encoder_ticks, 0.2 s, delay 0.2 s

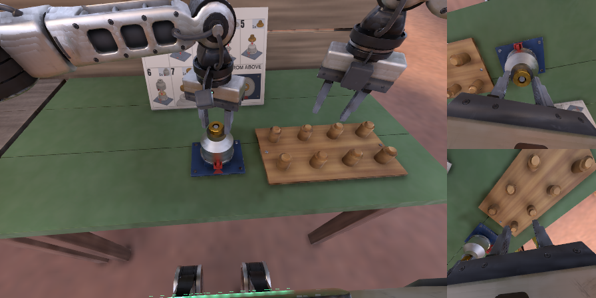R joints 110 58 -100 111 -78 93 -98, 406 -249 177, 0 0 -100, -50 -87 0, 45. L joints 93 15 -89 93 -87 92 -124, 419 0 131, 0 0 -100, 39 92 0, 46. Torso joints 377. Base. Head -3 52. Camera 115 -4 424, 62 -3 -78, -4 -100 0
3299,2709,912,3314,1161,3105,937,45,3109,2216,1041,3110,1061,3093,632,46,377,0,0,2048,2019,2636

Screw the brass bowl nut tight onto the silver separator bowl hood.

3299,2709,912,3314,1161,3105,937,45,3115,2215,1034,3109,1064,3090,1190,46,377,0,0,2048,2019,2635
